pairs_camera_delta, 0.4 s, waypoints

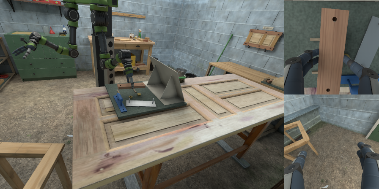R -1027 -330 1097, -45 81 -38, -88 -32 36, 126, tips 0 -75 146, 12 74 147, -12 74 147. L -86 -77 1042, 10 82 57, 32 51 -80, 54, tips 0 34 144, 12 -36 146, -12 -36 146. Base. Camera 1373, 10 -86 -51

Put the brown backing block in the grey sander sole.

R: rotation rx=-0.1 ry=+0.0 rz=+0.0 | L: position x=+98 y=+18 z=-75 rotation rx=-1.6 ry=+11.6 rz=+6.3 grip=-15 thumb thumb_x=+0 thumb_y=-29 thumb_z=-9 index index_x=+0 index_y=+24 index_z=-6 middle middle_x=+0 middle_y=+24 middle_z=-6 | base forward=+0 left=+0 turn_left=+0.0
